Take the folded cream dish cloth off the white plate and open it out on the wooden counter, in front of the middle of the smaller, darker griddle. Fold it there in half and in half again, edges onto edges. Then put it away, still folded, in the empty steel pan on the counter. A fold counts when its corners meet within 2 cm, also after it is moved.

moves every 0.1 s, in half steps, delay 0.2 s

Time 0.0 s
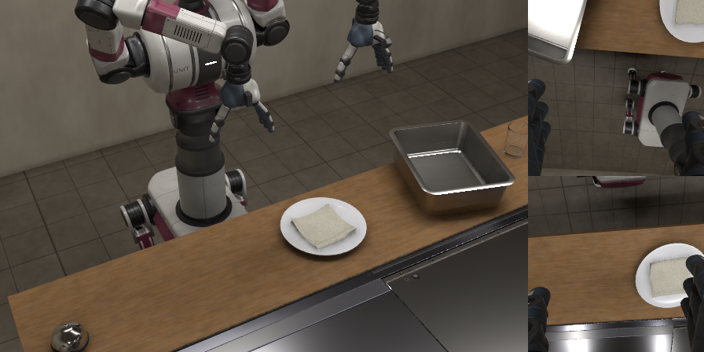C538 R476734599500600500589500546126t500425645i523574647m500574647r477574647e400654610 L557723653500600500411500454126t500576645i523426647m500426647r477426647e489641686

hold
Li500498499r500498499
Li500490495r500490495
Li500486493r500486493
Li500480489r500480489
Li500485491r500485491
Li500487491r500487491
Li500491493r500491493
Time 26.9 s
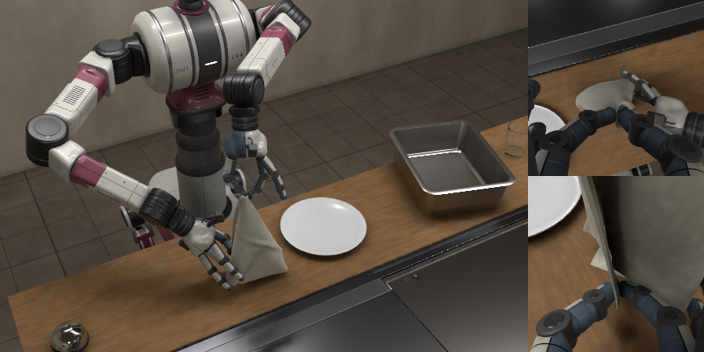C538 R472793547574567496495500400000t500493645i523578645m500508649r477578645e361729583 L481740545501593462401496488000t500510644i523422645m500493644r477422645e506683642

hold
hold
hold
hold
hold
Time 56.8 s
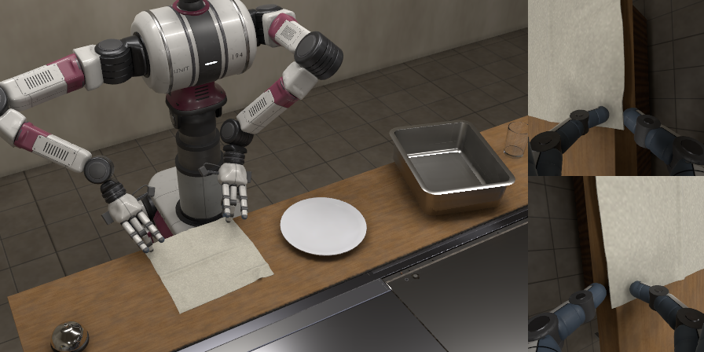C538 R413806573549576458536438430022t500481645i523600632m500522647r477599633e317725617 L465806600488574434472562574011t500515643i523404635m500486645r477404634e527705641

R500492500t500505500 L500494500t500497500i500497498m500504499r500502502
R500492500t500505500 L500492500t500497500i500498498m500505499r500504503
R499494502t500505500 L500492500t500496499i500498499m500506498r500505503
R499496502t500505500 Lt500495499m500506498
Rt500505500 L499498502t500494498i500499499m500507497r500504502
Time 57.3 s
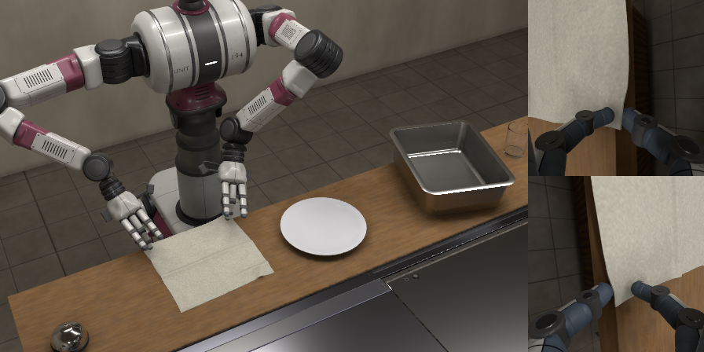C538 R413804574549576458536438430016t500489645i523600632m500522647r477599633e316725618 L465804601488574434472562574001t500512643i523406637m500493644r477407637e526703641

Rt500505500 Lt500494498i500501500m500508497r500503502
Rt500505500 Lt500493497i500503502m500510496r500503502
Rt500505500 Lt500492497i500505503m500511495r500503502
Rt500506497i500501499m500489497r500503498 Lt500491497i500506504m500513495r500503502
Rt500513492i500499501m500475490r500500499 Lt500490496i500505503m500514494
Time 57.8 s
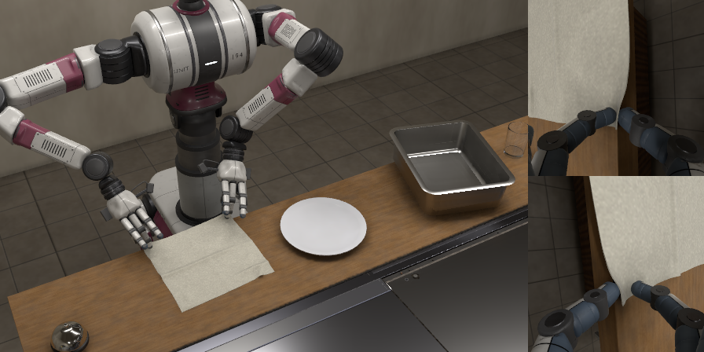C538 R413804574549576458536438430010t500495645i523600631m500522647r477599633e315725618 L465804601488574434472562574000t500511643i523407637m500493644r477413640e526703641

Rt500510494i500497502m500481493r500498502 Lt500489496i500505503m500515493r500502501
R501498498t500506497i500498502m500493498r500495504 Lt500488495i500504502m500517492r500502501
Rt500503499m500496500r500495504 Lt500487494i500504502m500518491r500502501
Ri500498501r500498501 Lt500486494i500504502m500520490r500502501
Ri500499500m500496499 Lt500485493m500521489r500502501
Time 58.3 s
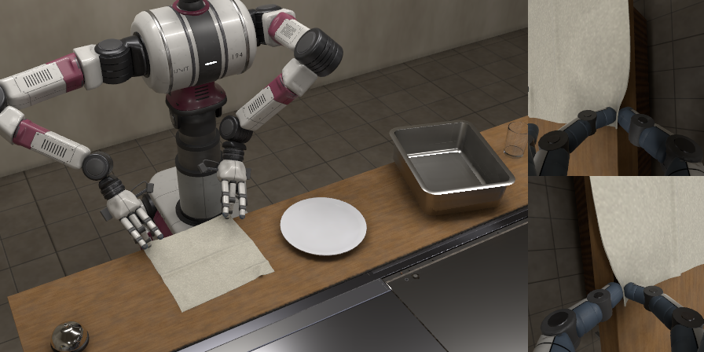C538 R412804574549576458536438430000t500498644i523597634m500515645r477598633e315725618 L465804601488574434472562574000t500510644i523414641m500493644r477416642e526703641

Rt500505498r500501499 Lt500484492m500522488r500502501
Ri500501500m500496499 Lt500483492i500502501m500524487r500502501
Lt500483491m500525486
R501498498i500499501 L501498498t500482491i500502501m500526485r500502501
R507482490503500502500i500500499 L504482491504498501500t500481490m500527484
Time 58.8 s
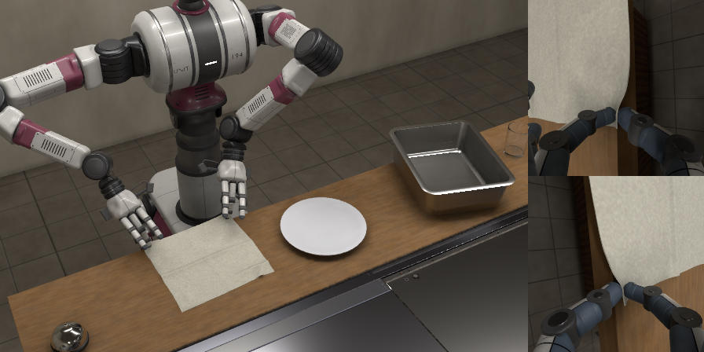C538 R412804574549576458536438430000t500497644i523597634m500515645r477595635e315725618 L465804601488574434472562574000t500510644i523418643m500493644r477418643e526703641

R512460479507500504500i500501499 L510460481507498500500i500502501m500528483
R518446469508500505500t500506498i500500499m500495499 L516446472511496502500t500480489m500529482r500501501
R520446465510500507500t500507497i500499501m500494498 L519446464512496503500t500479488m500530481r500502501
R525450454513498506500t500508497i500497503m500492497r500498502 L524450453514494504500i500501500
R530456443514498507500t500509496i500496503m500491496r500495504 L529454445517494504500t500478488m500531480e486436524
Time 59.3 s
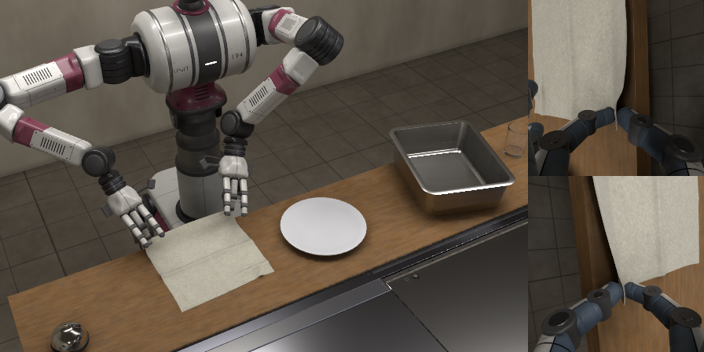C538 R415797570547579461538442428000t500497645i523597634m500514645r477596635e316723617 L467797598489577437471558576000t500510644i523420644m500493644r477420644e527694644

R536462435514498507500i500494504m500489496r500493504 L535462439517494504500t500478487i500501500m500532479e472440520
R540470433514500507500t500510495i500496503m500488495r500495503e557486439 L537472436517492504500e445444511
R538482434513500509500i500494504m500486495r500495503 L536482435517492504500e436458503
R535496437513500509500t500511494i500494504m500485494r500493504 L531490434514494504500e474498492
R535502437513500506500t500512494i500496502m500484494r500493504 L531500434514494504500e530544484
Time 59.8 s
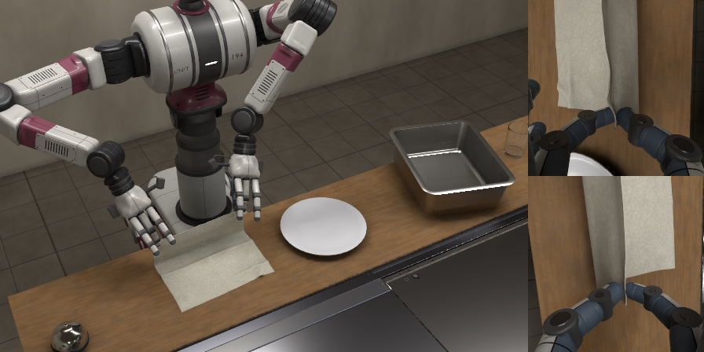C538 R423786555542586473542455422000t500498645i523591638m500515645r477589639e327719603 L475786583489585448464545582000t500510644i523422645m500493644r477422645e520677649

R537512436514498507500i500497502r500493503 L536512438517492504500
R536522438513498509500i500497502r500495503 L536522442517494504500
R533528443512500508500i500496502r500496502 L530528443517494504500
R527530448510500507500i500499501 L527534451515494503500
R524532453510500507500t500514492i500499500m500481492 L524534456512496503500
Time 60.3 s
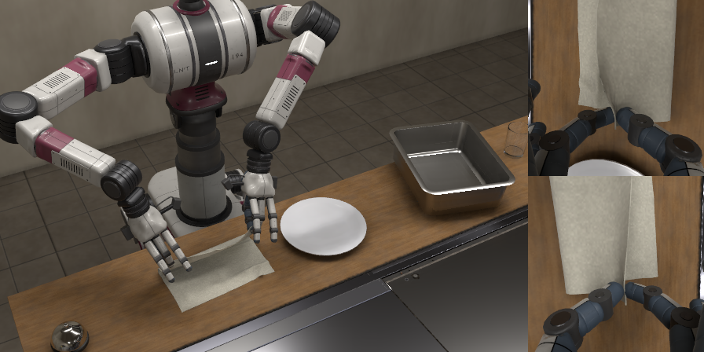C538 R433789537535593487546470417000t500498645i523584643m500515645r477580644e350718587 L484788565488592462457530585000t500510644i523422645m500493644r477422645e526694643

R522532459508500505500t500512494m500484494 L521534461509496504500
R518534469507500504500i500502499r500499500 L516532468506496502500
R516532472505500503500i500499500 L515530474504496501500
R512530474503500502500 L514530476504498501500
R510522481503500502500i500500499 L510524481504498501500
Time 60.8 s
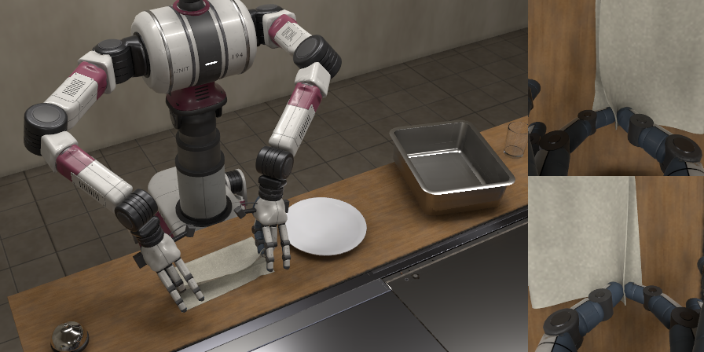C538 R439797526530595495548480414000t500498645i523585643m500515645r477577645e366722581 L490797555487595471453520586000t500510644i523422645m500493644r477422645e524711639

R507510490i500498501 L505512489
R501502498i500496502
hold
hold
hold
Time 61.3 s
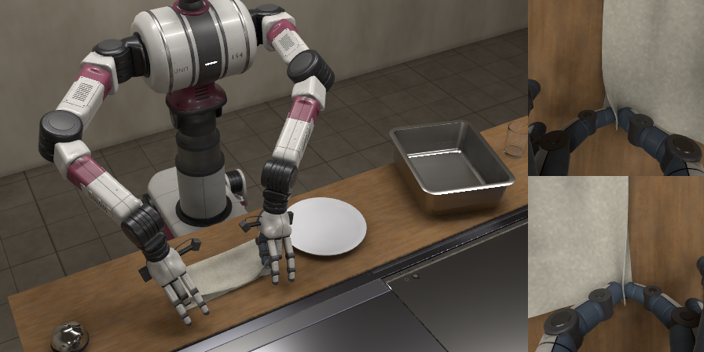C538 R441801523529596497548483414000t500498645i523580644m500515645r477577645e371724580 L492801551487596474452517586000t500510644i523422645m500493644r477422645e522717637

hold
Rt500507495i500504498m500487495r500505498 Lt500483491i500495498m500526485r500496498
Rt500496499i500513492m500494499r500513493 Lt500495497i500488494m500509495r500486492
Rt500486500i500518489m500500501r500518490 Lt500506501i500482490m500494502r500482489
Rt500485500i500514491m500502501r500514491 Lt500508501m500491502r500483489
Rt500486500i500512492m500504501r500512491 Lt500508501i500487491m500489502r500488491
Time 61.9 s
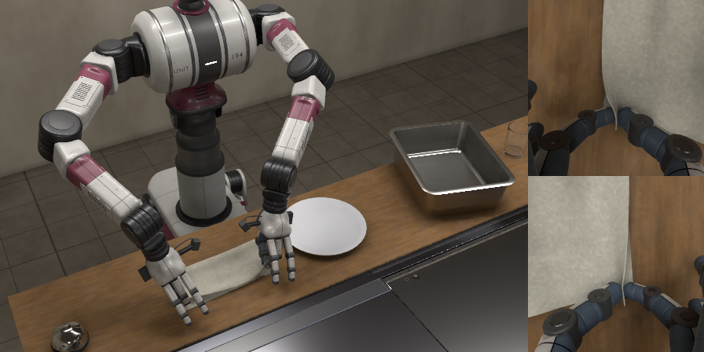C538 R441801523529596497548483414000t500497645i523582643m500514645r477582643e371724580 L492801551487596473452517586000t500510644i523417643m500493644r477417643e522716637

Rt500493500i500509493r500509493 Lt500505501m500494501r500492494
hold
R501500498t500497500m500503500 Lt500503500i500496496m500497500
R507498490i500502498 L505498492t500503500
R513494477t500497500m500503500 L514494478t500503500
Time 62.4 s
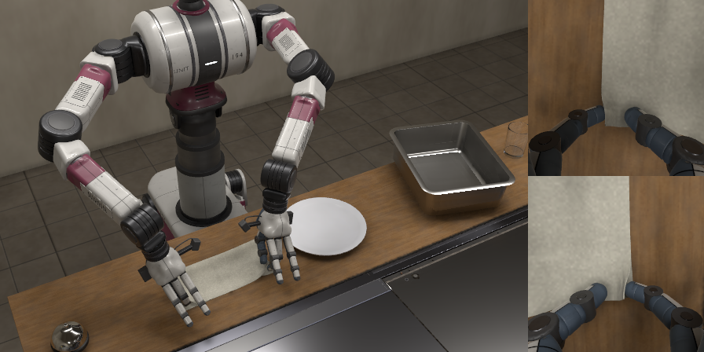C538 R441801523529596497548483414017t500482645i523601630m500516646r477602630e371724580 L492801551487596473452517586016t500518645i523400632m500484646r477398630e522716637

R517482470t500492500m500508500 L517482470t500508500i500496496m500493500
R517468470t500497500m500503500 L518468469t500503500i500496496m500497500
R514448478t500490500m500510500 L511450476t500510500m500490500
R508434488501500503500t500487500m500513500 L506434487503500499500t500514500m500487500
R493426510504500508500 L493424510508500498500
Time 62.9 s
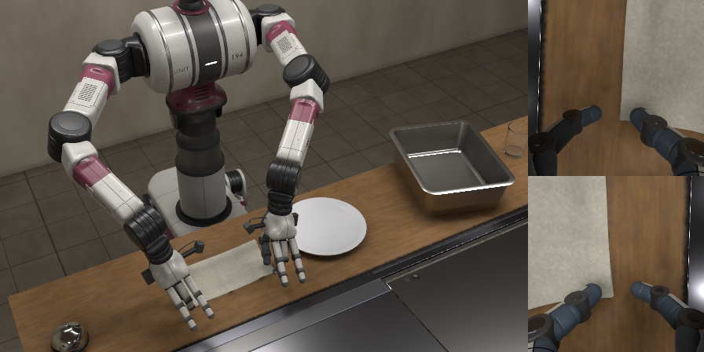C538 R444797518529596497548483414029t500476645i523601631m500523646r477603629e377724579 L495797546487596474452517586028t500524645i523400632m500478646r477397629e518719636

R481424536508500513500t500492500m500507500 L480424535514500500500t500508500
R473424549509502515500 L471424548517500499500e504432508
R472424553510502518500 L470426552520500499500
R474434547509500515500 L474434547520498499500
R480448537508500513500 L477448538516498501500
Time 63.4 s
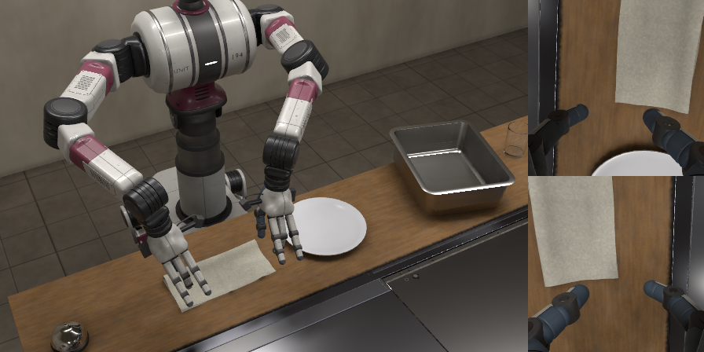C538 R441776524520598502549492413054t500464645i523601631m500535646r477603629e373710580 L491776552488598484452509587054t500536645i523400632m500465646r477397629e517704638

R487470523506500509500 L485470523509500501500
L495488508504500501500
hold
hold
R499520504499500494500 L489522498494502501500
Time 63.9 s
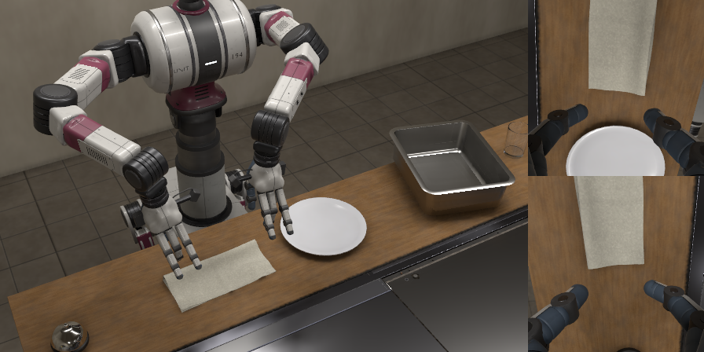C538 R437767531512599506549500413054t500463645i523601631m500535646r477603629e371706581 L487767559488599493451500587054t500537645i523400632m500465646r477397629e517699639

R497542508499500487500 L474544495488502504500
R495564508498498482500 L462562492483500508500
R493574507495498478500 L456572488480500508500
R493578510497498476500 L453578488477502509500
R493576510497498476500 L452578490477502509500e499526494
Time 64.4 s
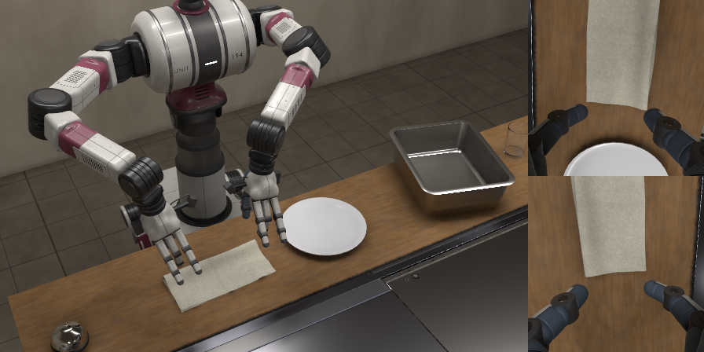C538 R437777532522597505549494413054t500463645i523601631m500535646r477603629e363713582 L481777557484597484451507587054t500537645i523400632m500465646r477397629e519703638

R496572507496500481500 L464572493483502508500
R497566505497500486500 L476566493488502504500
R498558503 L488558497493500503500
R498546499 L496546499
R500526500 L500526500
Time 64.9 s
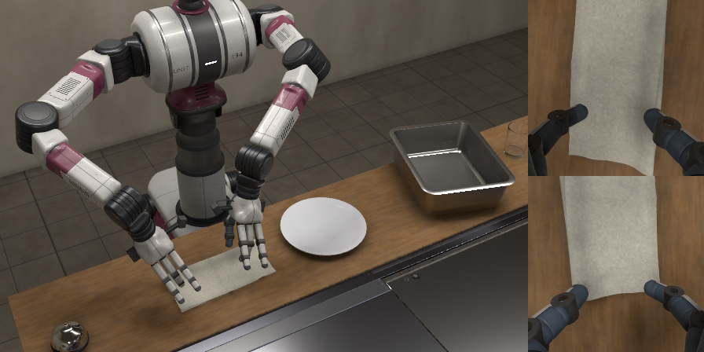C538 R436796534538593503548483414054t500463645i523601631m500535646r477603629e357722584 L472796555479593470452517586054t500537645i523400632m500465646r477397629e518711637

R502504501 L502504501
R503478502 L503476502
R510458507 L511458505
R532462521 L533462519
R556480532 L556480535e554462524
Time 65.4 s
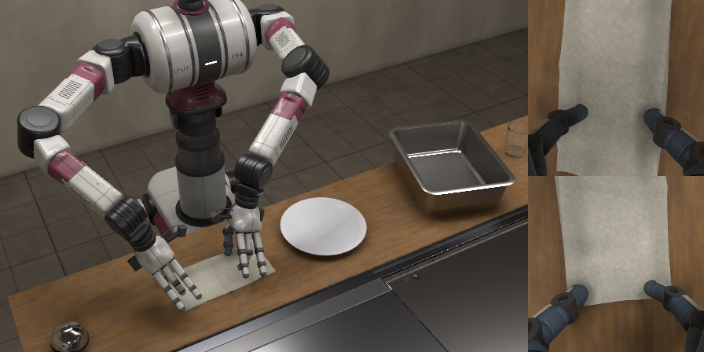C538 R436798534538593503548483414054t500463645i523601631m500535646r477603629e357722584 L472797555478593469452517586054t500537645i523400632m500465646r477397629e519710637

R565502536 L565502536e556472527
R556516532 L554518531
R532532521 L531532518
R513538509 L513538509
R502528501 L503528502
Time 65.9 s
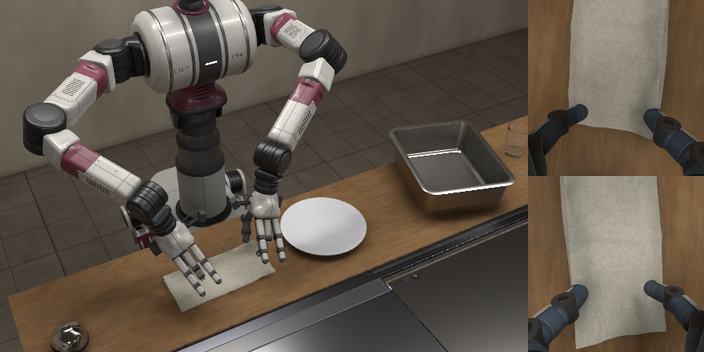C538 R449796542538593503548483414054t500463645i523601631m500535646r477603629e363721582 L485796562478592469452518586054t500537645i523400632m500465646r477397629e531706642

R500506500 L500506500
R500478500 L500478500
R500456500 L500456500
R500448500 L500448500
R500450500 L500452500
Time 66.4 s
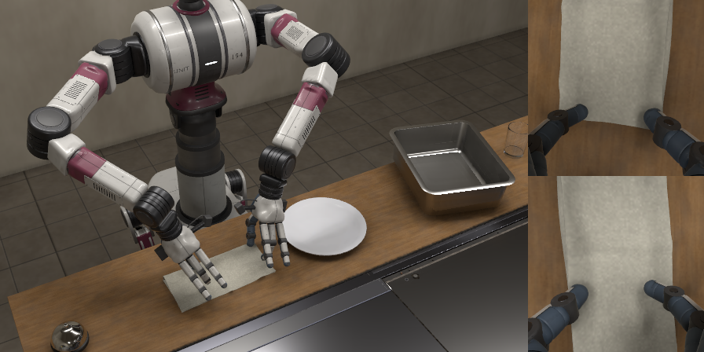C538 R450798542538593503548483414054t500463645i523601631m500535646r477603629e363721582 L486797563478593469452517586054t500537645i523400632m500465646r477397629e532705643

R500470500 L500468500
hold
R500500500
hold
R500500500500502500500 L502498501500498500500t500499500i500497497
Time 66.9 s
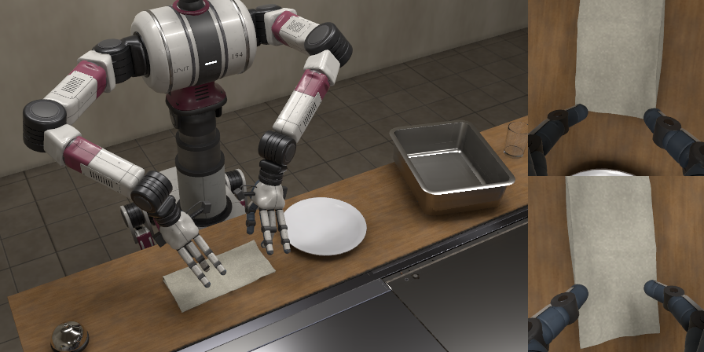C538 R450789542538593502548483414054t500463645i523601631m500535646r477603629e362718582 L486789563478593469452517586054t500537645i523400632m500465646r477397629e533701644

R504498501502514504500 L516488505507482504500t500495499i500498498m500508499r500501501e503480509
R509496504504526508500 L534474513513462509500t500498500i500497497m500502500r500500499
R514494507507538512500 L552462522520442513500t500493499i500498498m500510499r500501501
R517492507508548513500e526486493 L561454528525430516500t500501500i500496496m500498500r500499499
R517492507509554515500 L565454528525424516500t500501500i500496496r500497497
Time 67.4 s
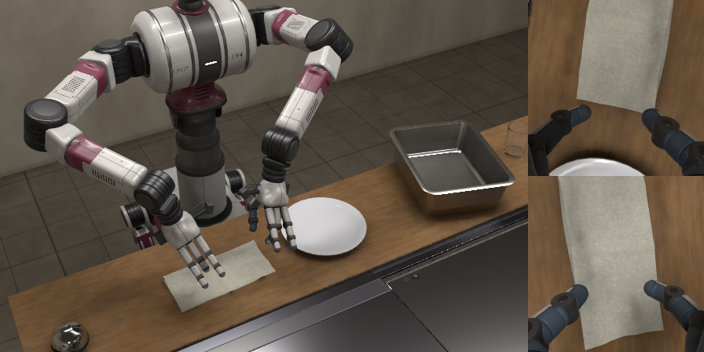C538 R451789543535594501540485410054t500463645i523601631m500535646r477603629e364717582 L489787564479593471440512579048t500534645i523401633m500469646r477398630e534698646

R517492507509554515500 L563458527526422515500i500496496r500498498
R517492507509554515500 L562462529524422514500m500498501r500498498e510456528
R517492507510554514500 L561468528521420512500e502456523
R519492508510554514500 L556474525519420510500r500497497
R518492505509554515500 L554476524519418508500i500494494
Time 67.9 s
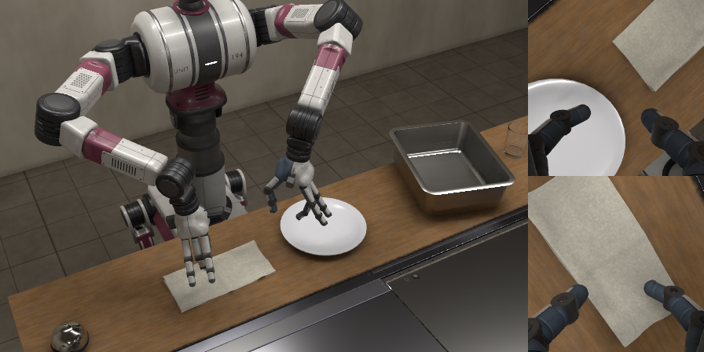C538 R455787544521598495495496400054t500463645i523601631m500535646r477603629e373712580 L506775572483596479403488522049t500534645i523402633m500467646r477399631e539687653

R518494505509554515500 L556478525519418508500
R517496507509554515500 L554478524517418507500t500499500i500495496m500502499r500498498e503478517
R516506505508554513500 L554480524517418507500m500501500r500497497e512488518
R514518504508554510500 L554480524517420507500i500496496e518494519
R508540503506554506500 L554480524516420508500i500499499e520494520
